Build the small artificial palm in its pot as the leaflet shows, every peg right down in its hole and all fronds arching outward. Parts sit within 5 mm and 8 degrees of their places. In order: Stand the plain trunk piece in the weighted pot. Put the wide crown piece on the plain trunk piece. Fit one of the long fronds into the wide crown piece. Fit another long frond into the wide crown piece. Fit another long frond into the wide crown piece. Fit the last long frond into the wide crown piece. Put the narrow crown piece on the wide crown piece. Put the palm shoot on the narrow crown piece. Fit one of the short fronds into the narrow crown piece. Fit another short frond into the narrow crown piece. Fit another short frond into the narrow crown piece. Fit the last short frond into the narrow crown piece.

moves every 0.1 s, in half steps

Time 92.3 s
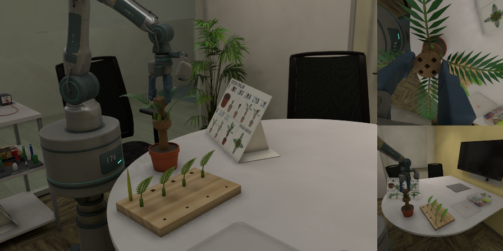C519 R477597611500600501587500450054e400485641

hold
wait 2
R498498501500500500512
hold
hold
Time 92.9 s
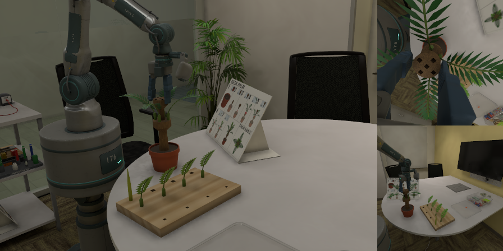C519 R477597611500600501587501450059e401485641

hold
R500488500
R502470499
R501450497500498500500
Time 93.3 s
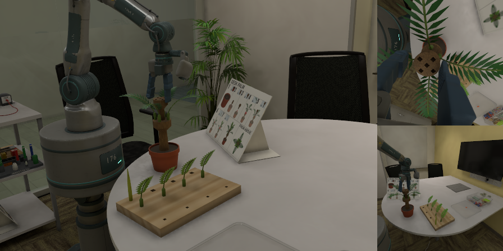C519 R478595611500600501587500450066e400485641

R499432494
R490420480500494500500
R482418459500486500500
R474430439500480500500
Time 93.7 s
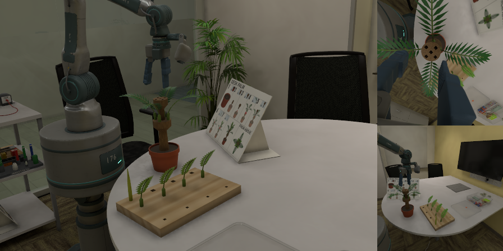C519 R476579606500600501590500456066e394484643

R468452426500474500500
R465472418500470500500
R463490414498470501500
R463504414498470501500
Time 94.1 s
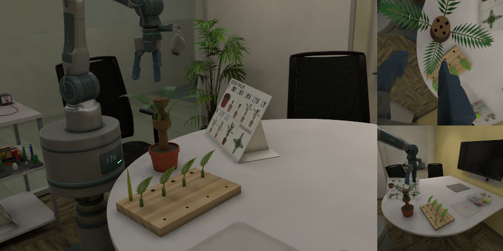C519 R470572589501600502597500475066e394484641

R464516416498468501500
R464526416498468501500
R465534418498470501500
R468542421498470501460
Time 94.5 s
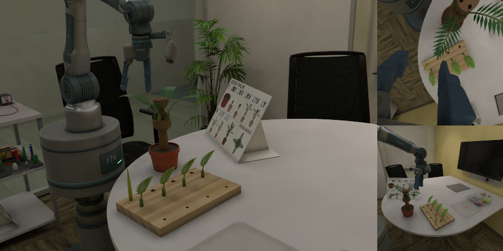C519 R463577570501600502600499498066e398485634

R469548427498470501460
R471556431497470499460
R472562435497468499461
R473568441498468501500
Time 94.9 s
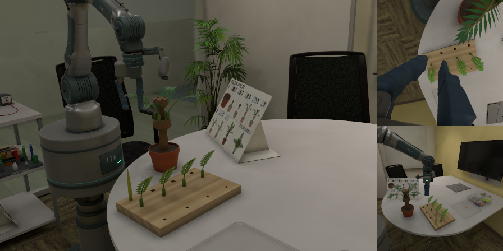C519 R457589555501600502598499521026e403488623

R476572447498470501500
R479576452497470499500
R481578458497468499500
R483582466498468501500
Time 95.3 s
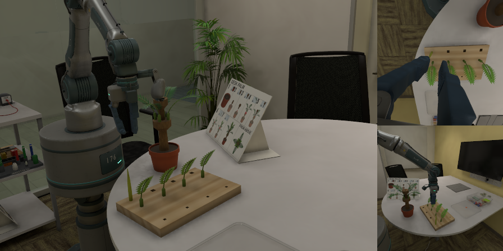C519 R454604545501600502591499541024e407493612

R486586471498470501500
R490588476497472499500
R491592482499472498500
R494590487499476498500
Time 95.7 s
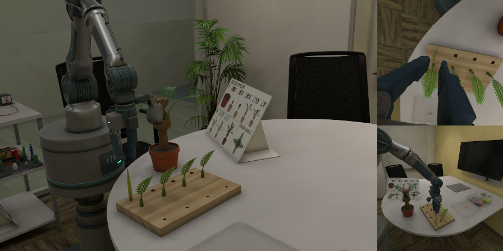C519 R451625538500600502578498562024e412500600

R497584492497484499500
R499570498497492499500
R499552503
R498534504
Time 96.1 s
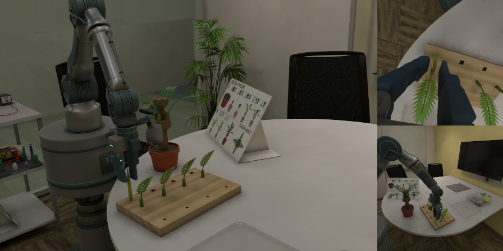C519 R451640536501600501573499568024e417507591

R498518504
R499508503
hold
hold
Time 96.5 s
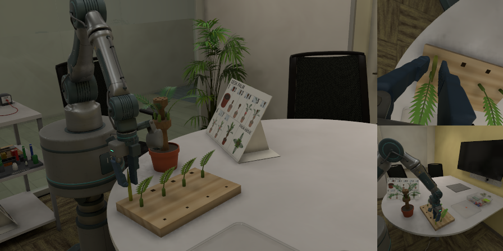C519 R451645536501600501573499568024e418508590

hold
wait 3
R500496504
hold
hold
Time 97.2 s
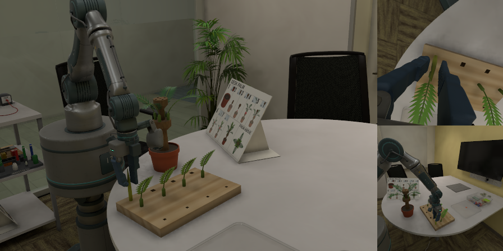C519 R451644537501600501573499568024e418508590

hold
R497508499
R494520499499500503500
R494534499
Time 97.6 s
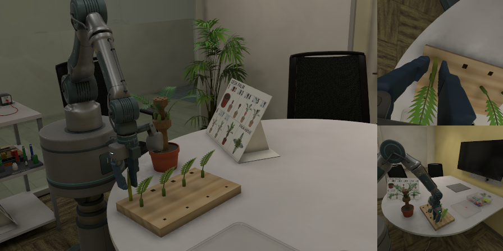C519 R450647536500600501573499568024e418509589

R497542499
R496538500
R496524500
R496510500
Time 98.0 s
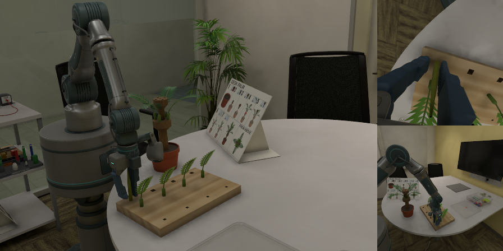C519 R449655536499600501573500568024e420514585

R497502499499500498476
R497498499
R496498500
hold
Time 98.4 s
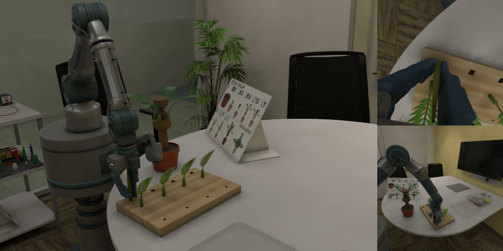C519 R449656535500600501573499568011e420514584

R498498501
hold
hold
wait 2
R499478503
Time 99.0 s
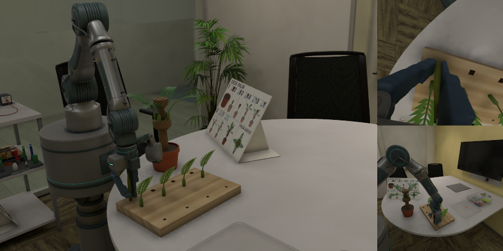C519 R449655535500600501573499568010e420514584

R499458503
R500438504
R500426504501498502500
R501410506501492502500
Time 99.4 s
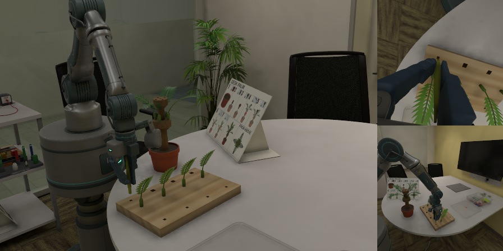C519 R449642535500600500572500569010e417508590

R503400512500486500500
R504400518500480500500
R505404523501474502500
R507408526501470502500
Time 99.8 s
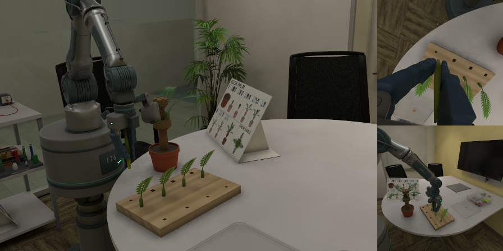C519 R450621539500600500560500580010e411498602

R507410534500470500500
R508414540500470500500
R510416543501470502500
R512418546501470502500
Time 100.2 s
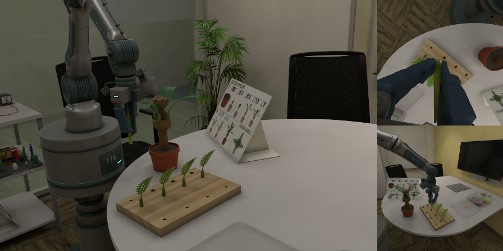C519 R452604546500600499542501591010e406491615

R514420553503470501500
R514424557503470501500
R516428560502470499500
R517432565500470500500
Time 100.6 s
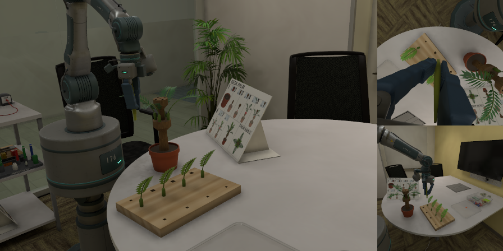C519 R455588558500600500520500598010e400487627

R517434569500470500500
R518440571503470501500
R519444573503470501500
R521450576503470501500
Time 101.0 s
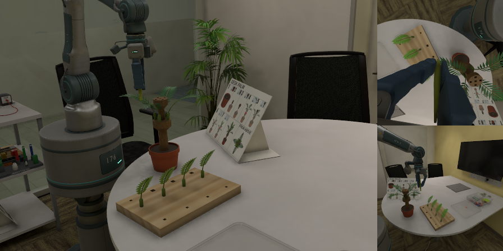C519 R460574575500600500495500600010e394484638

R522454581502468499500
R522460585502468499500
R523468587500470500500
R524478588500470500500
